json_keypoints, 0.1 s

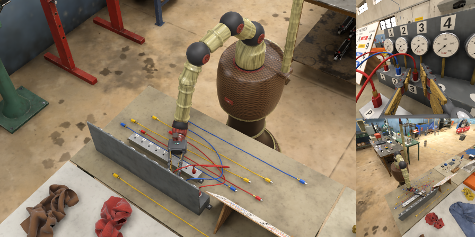R 782 131 91, 80 59 -11, 59 -81 -2, 28. Base. Camera 1509 977 1792, -44 -48 -76, -69 72 -6
{"arm": {"points": [686.2, 60.3, 105.0, 767.9, 150.4, 91.8, 796.2, 112.0, 90.9]}, "base": [0.0, 0.0, 0.000]}

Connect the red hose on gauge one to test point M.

{"arm": {"points": [671.2, 49.5, 107.9, 752.1, 140.3, 94.5, 780.7, 102.1, 93.6]}, "base": [0.0, 0.1, 0.000]}
